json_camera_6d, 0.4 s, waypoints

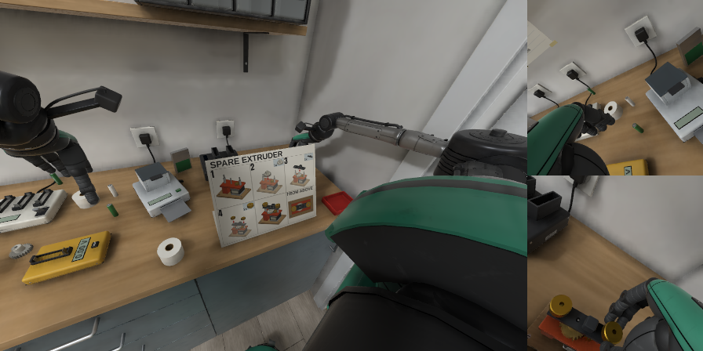R 130 -68 731, -16 82 55, -40 -56 72, 19, tips 15 30 124, 24 64 125, 6 65 125, -10 41 58, -21 40 53. L -358 13 357, -7 79 61, 69 48 -55, 96, tips 15 12 123, 21 -106 124, 4 -106 125, -13 -107 122, -28 -104 102. Base. Head -44 33. Camera 476, 7 -79 -61
{"right": {"position": [0.130, -0.068, 0.731], "rotation": [-0.904, 0.105, -0.414, -0.397, -0.564, 0.724], "gripper": 0.019, "thumb": [0.015, 0.030, 0.124], "index": [0.024, 0.064, 0.125], "middle": [0.006, 0.065, 0.125], "ring": [-0.010, 0.041, 0.058], "little": [-0.021, 0.040, 0.053]}, "left": {"position": [-0.358, 0.013, 0.357], "rotation": [0.725, -0.380, 0.575, 0.686, 0.479, -0.548], "gripper": 0.096, "thumb": [0.015, 0.012, 0.123], "index": [0.021, -0.106, 0.124], "middle": [0.004, -0.106, 0.125], "ring": [-0.013, -0.107, 0.122], "little": [-0.028, -0.104, 0.102]}, "base": [0.000, 0.000, 0.000], "head": [-0.760, 0.582]}

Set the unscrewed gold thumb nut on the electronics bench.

{"right": {"position": [0.130, -0.071, 0.728], "rotation": [-0.904, 0.105, -0.414, -0.398, -0.562, 0.725], "gripper": 0.004, "thumb": [0.016, 0.040, 0.121], "index": [0.023, 0.059, 0.124], "middle": [0.006, 0.060, 0.124], "ring": [-0.010, 0.042, 0.057], "little": [-0.021, 0.041, 0.052]}, "left": {"position": [-0.358, 0.013, 0.358], "rotation": [0.725, -0.380, 0.575, 0.686, 0.479, -0.548], "gripper": 0.096, "thumb": [0.015, 0.012, 0.123], "index": [0.021, -0.106, 0.124], "middle": [0.004, -0.106, 0.125], "ring": [-0.013, -0.107, 0.122], "little": [-0.028, -0.104, 0.102]}, "base": [0.000, 0.000, 0.000], "head": [-0.760, 0.582]}
